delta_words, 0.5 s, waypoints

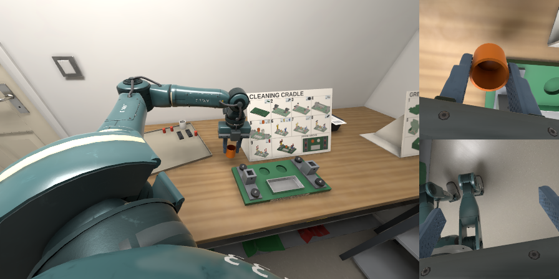R 435 145 -134, 0 100 0, 65 0 -76, 110. L 86 373 424, -1 100 0, 100 1 2, 39. Base. Head 49 37. Camera 467, 0 60 80, 100 0 0

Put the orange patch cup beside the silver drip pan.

R right 0 tipaway 0 L right 125 down 19 near 42 cw 46 close 4 B500500500
